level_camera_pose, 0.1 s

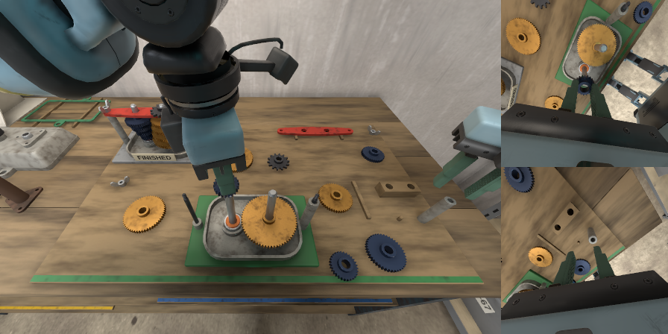R 349 260 187, 0 100 0, 84 0 -54, 34. L -36 213 166, 5 100 1, 25 0 -97, 23. Base. Head 0 49. Camera 395, 0 75 66, 100 0 0
R587565297500600500584500446034 L491553292505600501525500403023 B500500500 E500500

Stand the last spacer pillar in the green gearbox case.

R592568297500600500587500450034 L491553292505600501525500403000
